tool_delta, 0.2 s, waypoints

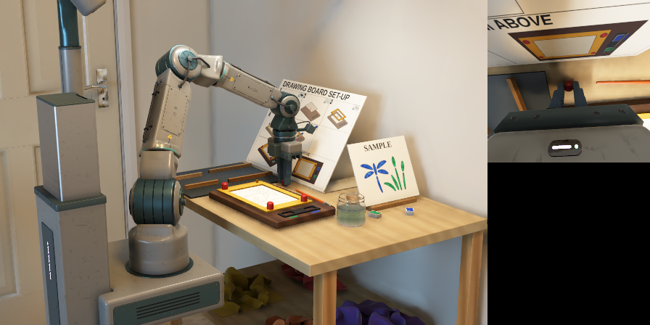R 113 610 2112, 0 100 0, 53 0 -85, 17. Base. Camera 631, 0 25 97, 100 1 0

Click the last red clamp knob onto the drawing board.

R486500472500500500483 B500500500
